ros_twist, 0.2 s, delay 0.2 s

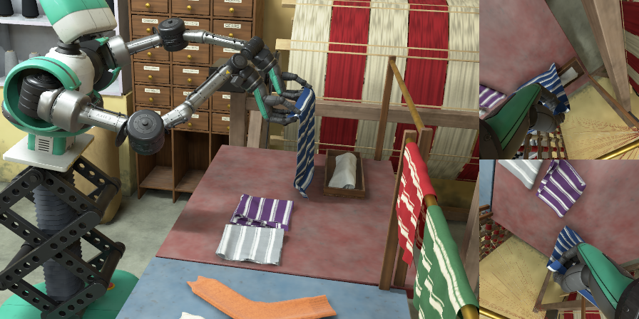R 738 -91 1070, 99 -14 -9, -9 1 -100, 0, tips 16 43 122, 21 55 124, 4 54 125, -13 52 122, -28 54 109. L 786 146 1082, 99 -13 -9, 9 -2 100, 0, tips 14 -42 123, 21 -53 125, 4 -55 124, -12 -50 122, -28 -51 109. Base. Camera 626 -1509 1513, -3 92 -39, 100 5 3

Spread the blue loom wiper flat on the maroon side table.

right_twist: {linear: {x: -0.082, y: 0.013, z: -0.069}, angular: {x: 0.02, y: 0.03, z: 0.01}}
right_gripper: {position: 0.000}
right_thumb: {thumb_x: 0.000, thumb_y: 0.000, thumb_z: 0.000}
right_index: {index_x: 0.000, index_y: 0.000, index_z: 0.000}
right_middle: {middle_x: 0.000, middle_y: 0.000, middle_z: 0.000}
right_ring: {ring_x: 0.000, ring_y: 0.000, ring_z: 0.000}
right_little: {little_x: 0.000, little_y: 0.000, little_z: 0.000}
left_twist: {linear: {x: -0.085, y: 0.013, z: -0.068}, angular: {x: -0.01, y: 0.02, z: 0.00}}
left_gripper: {position: 0.000}
left_thumb: {thumb_x: 0.000, thumb_y: 0.000, thumb_z: 0.000}
left_index: {index_x: 0.000, index_y: 0.000, index_z: 0.000}
left_middle: {middle_x: 0.000, middle_y: 0.000, middle_z: 0.000}
left_ring: {ring_x: 0.000, ring_y: 0.000, ring_z: 0.000}
left_little: {little_x: 0.000, little_y: 0.000, little_z: 0.000}
cmd_vel: {linear: {x: 0.000, y: 0.000}, angular: {z: 0.00}}
